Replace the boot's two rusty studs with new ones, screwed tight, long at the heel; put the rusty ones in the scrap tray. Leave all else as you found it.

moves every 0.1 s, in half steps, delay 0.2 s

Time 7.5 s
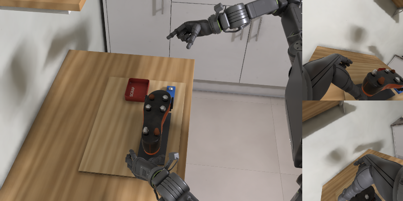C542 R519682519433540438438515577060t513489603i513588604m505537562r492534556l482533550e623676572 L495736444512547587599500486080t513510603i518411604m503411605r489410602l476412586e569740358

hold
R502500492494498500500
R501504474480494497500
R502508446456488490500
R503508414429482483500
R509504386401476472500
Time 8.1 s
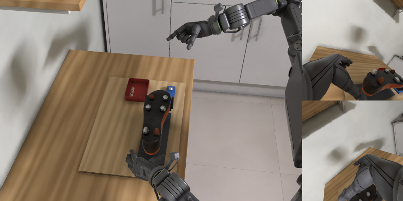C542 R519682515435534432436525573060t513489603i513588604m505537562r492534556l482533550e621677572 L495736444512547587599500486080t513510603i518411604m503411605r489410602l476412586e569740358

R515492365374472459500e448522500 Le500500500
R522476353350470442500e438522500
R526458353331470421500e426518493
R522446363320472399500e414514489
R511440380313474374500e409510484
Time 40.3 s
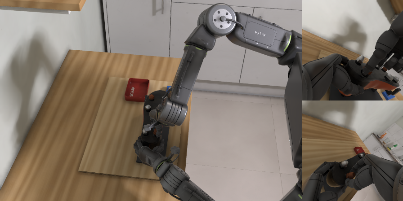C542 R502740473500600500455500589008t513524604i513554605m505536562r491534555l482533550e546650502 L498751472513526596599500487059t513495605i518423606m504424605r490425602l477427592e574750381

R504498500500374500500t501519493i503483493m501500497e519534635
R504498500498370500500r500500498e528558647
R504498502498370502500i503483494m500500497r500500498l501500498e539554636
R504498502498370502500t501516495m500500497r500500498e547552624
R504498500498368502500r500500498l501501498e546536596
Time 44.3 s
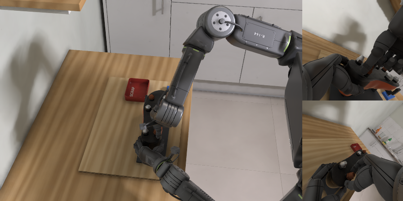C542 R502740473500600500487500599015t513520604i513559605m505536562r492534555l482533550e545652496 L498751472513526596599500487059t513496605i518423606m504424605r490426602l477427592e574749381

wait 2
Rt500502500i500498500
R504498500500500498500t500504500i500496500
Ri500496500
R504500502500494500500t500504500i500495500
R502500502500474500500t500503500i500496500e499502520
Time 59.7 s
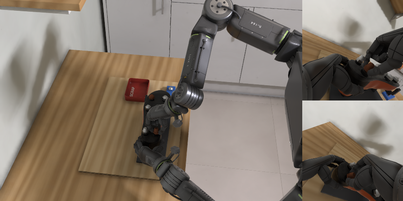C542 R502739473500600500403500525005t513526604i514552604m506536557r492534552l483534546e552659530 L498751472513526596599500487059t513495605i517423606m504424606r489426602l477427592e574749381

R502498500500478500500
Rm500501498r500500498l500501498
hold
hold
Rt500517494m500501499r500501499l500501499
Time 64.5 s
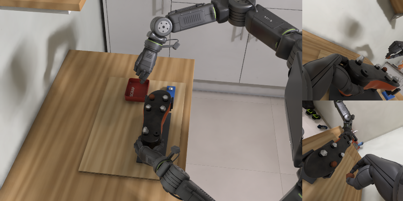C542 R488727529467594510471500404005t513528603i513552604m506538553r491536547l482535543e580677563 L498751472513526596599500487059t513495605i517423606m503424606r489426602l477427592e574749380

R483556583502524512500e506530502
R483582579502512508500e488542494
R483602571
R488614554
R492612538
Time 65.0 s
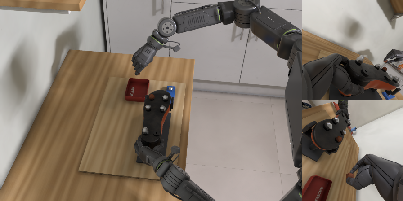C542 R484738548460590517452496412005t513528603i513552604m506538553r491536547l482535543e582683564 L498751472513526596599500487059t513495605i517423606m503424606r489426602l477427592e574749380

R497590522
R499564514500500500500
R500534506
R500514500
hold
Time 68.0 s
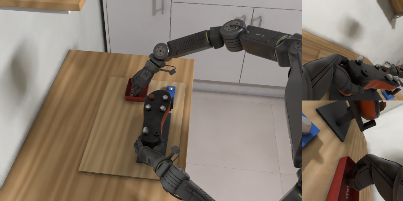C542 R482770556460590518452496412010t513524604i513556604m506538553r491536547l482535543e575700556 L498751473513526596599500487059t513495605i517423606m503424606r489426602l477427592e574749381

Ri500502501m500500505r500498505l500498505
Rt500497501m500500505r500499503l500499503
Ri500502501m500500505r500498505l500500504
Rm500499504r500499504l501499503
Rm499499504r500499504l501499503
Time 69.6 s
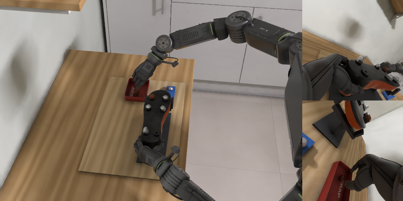C542 R487759554464592515456498410016t512519605i513559606m505536562r492534555l482533550e580692562 L498751472513526596599500487059t512495605i518423606m503424606r489426602l477427592e574749381

R583496475491470466500e508482506
R585496473491470466500
R579496475491470466500
R571500479491472468500
R555508482493478474500
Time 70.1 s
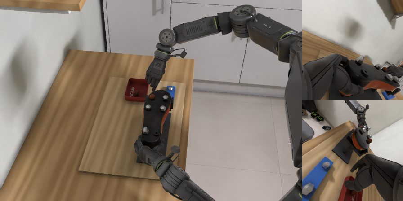C542 R504757549485599504476500403016t512519605i513559606m505536562r492534555l482533550e583689564 L498751473513526596599500487059t512495605i518423606m503424606r489426602l477427592e574749380

R543518486495486482500
R528528489496492490500
R518530493 Lt501469495
R508522496
hold
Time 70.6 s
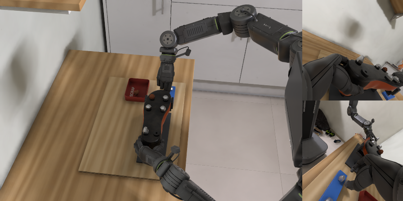C542 R515761546499600498488498401016t512519605i513559606m505536562r492534555l482533550e583690563 L498751473513526596599500487059t512495605i518423606m503424606r489426602l477427592e574749381

R502502498
hold
hold
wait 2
R502502498
R502508498
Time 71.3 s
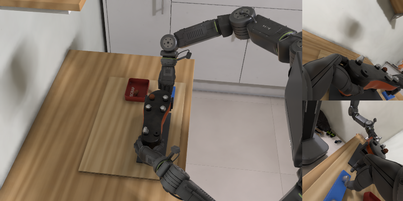C542 R515763546500600498489498401016t512519605i513559606m505536562r492534555l482533550e583691563 L498751472513526596599500487059t512495605i518423606m503424606r489426602l477427592e574749380

R500512498
R500512498
R500512498
R502512498
R502512498
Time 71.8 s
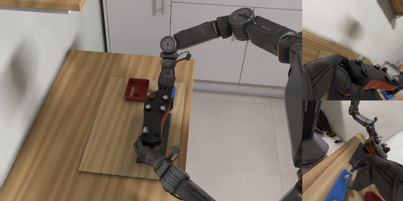C542 R515766546500600498489498401016t512519605i513559606m505536562r492534555l482533550e582693563 L498751473513526596599500487059t512495605i518423606m503424606r489426602l477427592e574749380

R502512498
R502512498
R502512498
R502512498
R502508498
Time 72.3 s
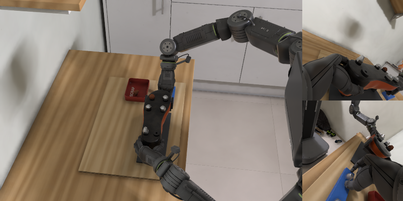C542 R515769546500600498489498401016t512519605i513559606m505536562r492534555l482533550e581694562 L498751472513526596599500487059t512495605i518423606m503424606r489426602l477427592e574749380

R502498498
Rt500501500
hold
Lt502469495
hold
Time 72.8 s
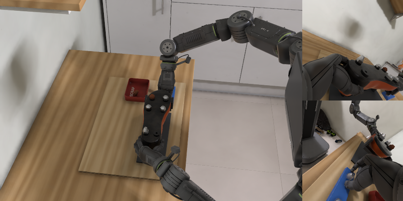C542 R515769546500600498489498401015t513520605i513559606m505536562r492534555l482533550e581694562 L498751473513526596599500487059t512495605i518423606m503424606r489426602l477427592e573749381

hold
Rt500506500i500494500
hold
Ri500494500
Rt500503499i500496499
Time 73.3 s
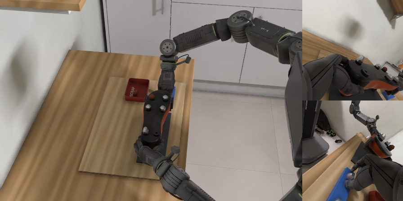C542 R515769546500600498489498401010t513523605i513555606m505536562r492534555l482533550e581694562 L498751472513526596599500487059t513495605i518423606m503424606r489426602l477427592e573749380

Rt501508498i501491498m500500498r500500499l500500499
Rt501514496i502486495m500500497r500500497l501500498
R502496498t501515495i502485494
R502494498t501516495m500500497l501500498 L502498498
R502490498i502486495r500500498l501500498
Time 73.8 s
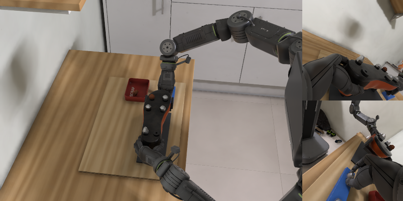C542 R515769546500600498489498401006t513525604i513551605m505536560r492534553l482533548e581694562 L498751472513526596599500487059t513495605i518423606m503424606r489426602l477427592e574749380

R502486498m500500497r500500498
R502482498r500500498l500500498
R502482498
R502484498t502515495m500500497r500500498l500500498
hold
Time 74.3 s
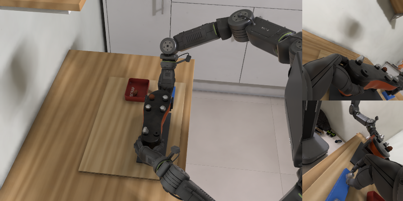C542 R515766546500600498489498401006t512526604i513551605m505537557r492533551l482533546e582693562 L498751472513526596599500487059t513495605i518423606m503424606r489426602l477427592e574749380

hold
Rm500501498r500501498l500501499
hold
hold
R502482496504496506500
R502462494508492510500
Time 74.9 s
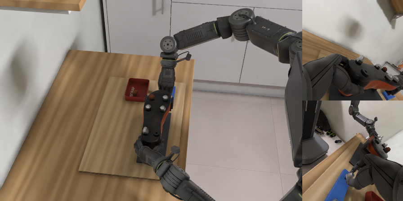C542 R515765546500600498489498401006t512526604i513552605m505538553r492534548l482534544e582693563 L498751472513526596599500487059t513495605i518423606m503424606r489426602l477427592e574749380

R504434492511488518500
R504412490515484523500
R504396488519480527500
R505388484521476529500e539456520
R503390474521476531500e537454518
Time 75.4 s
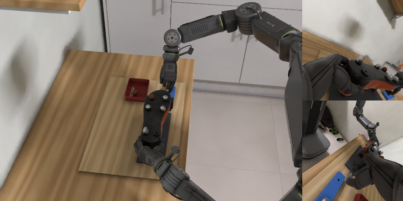C542 R515752545486599507498506400006t512526604i513552605m505538553r492534548l482534544e590686567 L498751472513526596599500487059t513495605i518423606m503424606r489426602l477427592e574749380

R500396462521476529500e526462511
R493412438515476519500
R487428415508476504500
R480452391500478492500
R477472379495482484500
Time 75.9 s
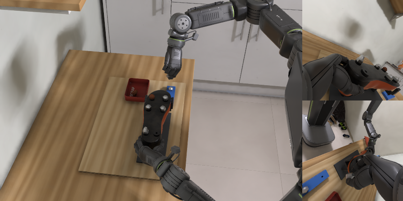C542 R513731536468593515514520403006t512526604i513552605m505538553r492534548l482534544e593679568 L498751472513526596599500487059t513495605i518423606m503424606r489426602l477427592e573750380

R475488371493484480500
R477496369493484478500e404492446
R477498369493484478500
R475498369493486480500e403488428
R475498369493486480500e407488420
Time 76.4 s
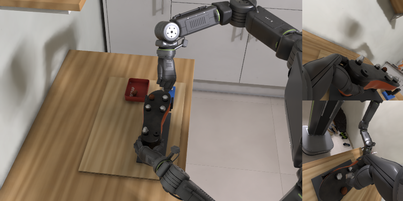C542 R508727509480598508529514405006t512526604i513552605m505538553r492534548l482534544e574677559 L498751472513526596599500487059t513495605i518423606m503424606r489426602l477427592e574749380

R477498371493486480500e409494412
R479498377493486480500e420492409
R481502387493486482500e426492405
R484510411495490486500
R489520437496494492500
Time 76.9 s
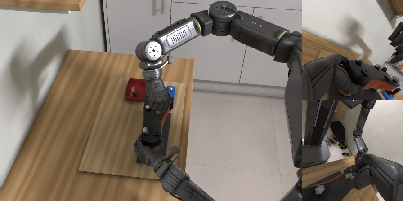C542 R503728481496600502540503408006t512526604i513552605m505538553r492534548l482534544e555675540 L498751472513526596599500487059t513495605i518423606m503424606r489426602l477427592e574749380

R495530464
R499534482
R502524494
R502512498500500500500
hold
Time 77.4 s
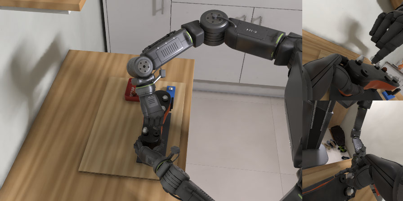C542 R501734473500600500543500410006t512526604i513552605m505538553r492534548l482534544e550678533 L498751472513526596599500487059t513495605i518423606m503424606r489426602l477427592e574749380

hold
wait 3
R504500502 Lt500469495m501510498
hold
R504500502
hold
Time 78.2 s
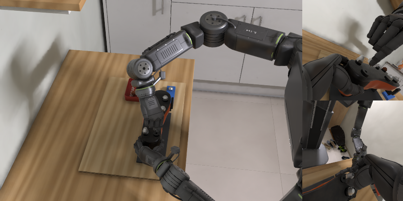C542 R502734473500600500543500410006t512526604i513552605m505538553r492534548l482534544e550678533 L498751472513526596599500487059t513495605i518423606m504424605r489426602l477427592e574749380

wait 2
R504502500
R504506500
R504510500
R504512500
R504512500
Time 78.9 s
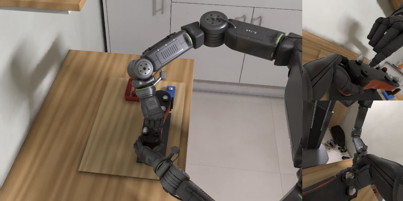C542 R502735473500600500543500410006t512526604i513552605m505538553r492534548l482534544e550679533 L498751472513526596599500487059t512495605i518423606m504424605r489426602l477427592e574749380

R504512498
R504512498
R502512498
R502510500
R502506500
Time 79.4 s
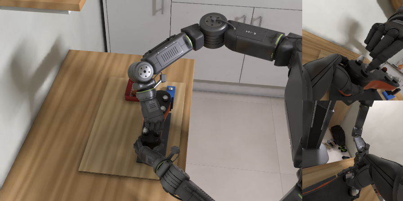C542 R502738473500600500543500410006t512526604i513552605m505538553r492534548l482534544e550680533 L498751472513526596599500487059t512495605i518423606m504424605r489426602l477427592e574749380

hold
hold
R502502500500522500500e507492514 Lt502469495i499516500
R502502500500550500500
R502502502500588500500
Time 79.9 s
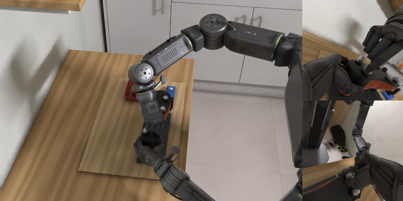C542 R502739473500600500540500409006t512526604i513551605m505538553r492534548l482534544e550680533 L498751472513526596599500487059t512495605i518423606m504424605r490425602l477427592e574749380

R502502502500614500500e542458560
R502502502500622500500
R502502500500620502500e525402515
R502502500498606502500
R502502500496588502500
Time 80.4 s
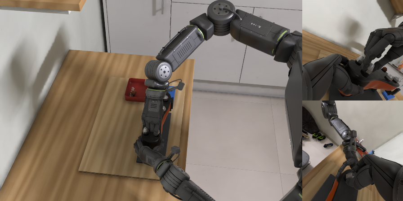C542 R502739473500600502466502406006t512526604i513552605m505538553r492534548l482534544e558669543 L498751472513526596599500487059t512495605i517423606m504424605r489425602l477427592e573749380

R504502500496572500500e495394438
R506502500498564498500e495448464
R506502498500566498500e498514506
R502502500500588500500e493566528
R500502502500614502500 Lt504469495m500510499
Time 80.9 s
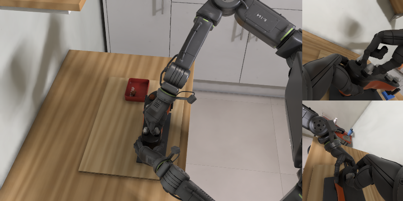C542 R502739473501600500420501440006t511526604i513551605m505538553r492534548l482534544e558653536 L498751472513526596599500487059t512495605i517423606m504424605r490425602l477427592e573749381

R500500502500632504500
R500500502502640504500e453518432
R502502500502640502500e448480392
R502502500502640500500e452454360
R502502500502640500500e462446344
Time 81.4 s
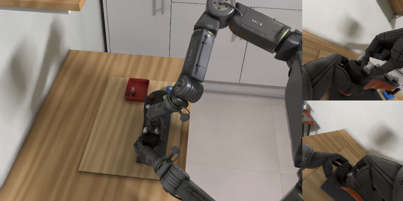C542 R502739473501600499404501527006t511526604i513551605m505538553r492534548l482534544e551660530 L498751472513526596599500487059t513495605i517423606m504424605r490425602l477427592e574749380

R504502500504638500500e476450343
R504500500504618502500t504515495r500501499l500501499e485470369
R502500500504592502500t504511497i502489497
R502500500502556502500t501504499i501496499r499500500l501500500e494506452
R502502500500528500500t499499500i500501500r500499501l500499501
